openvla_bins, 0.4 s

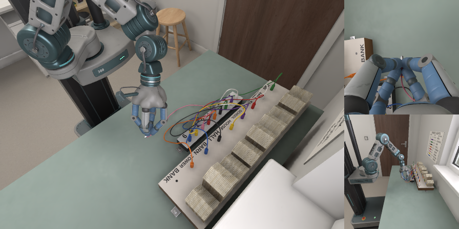R -79 51 669, -8 90 43, 14 -41 90, 5, tips 0 -10 157, 12 0 157, 0 14 157, -13 0 157. Camera 1404, -5 -60 -80

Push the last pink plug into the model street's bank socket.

158 166 92 93 129 93 0 128 128 128 129 128 128 128 128 128 128 128 128
